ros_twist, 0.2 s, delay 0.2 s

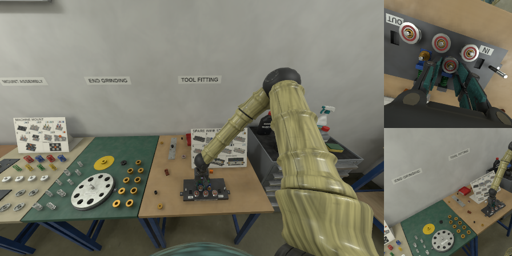R 554 -212 924, 0 0 -100, 26 97 0, 39. Base. Head -17 36. Camera 134 -27 1698, 78 -24 -58, -29 -96 0

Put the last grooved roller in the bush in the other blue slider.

twist: {linear: {x: 0.000, y: 0.003, z: 0.027}, angular: {x: 0.00, y: 0.00, z: 0.00}}
gripper: {position: 0.048}
cmd_vel: {linear: {x: 0.000, y: 0.000}, angular: {z: 0.00}}
head: {pan: 0.00, tilt: 0.00}
